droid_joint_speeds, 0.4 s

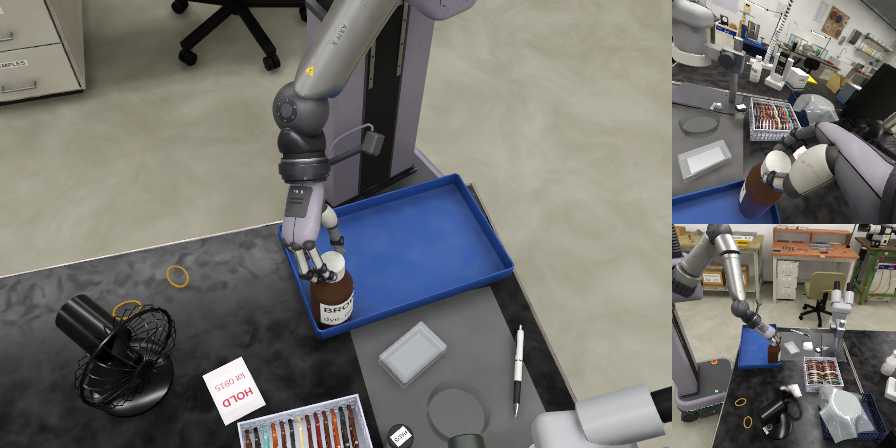R joints 141 5 -53 124 -57 39 96, 407 -437 154, 37 23 -90, 53 -85 0, 25, tips 13 20 104, 20 56 105, 5 59 105, -8 36 47. Torso joints 691. Camera 781 -684 880, -48 32 -82, 55 84 1

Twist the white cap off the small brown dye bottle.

[0.00, 0.00, 0.00, 0.00, 0.00, 0.00, 0.00, 0.59, -0.003, -0.057, 0.014, 0.004, 0.036, 0.007, 0.001, 0.036, 0.009, 0.000, 0.000, 0.000, 0.000]
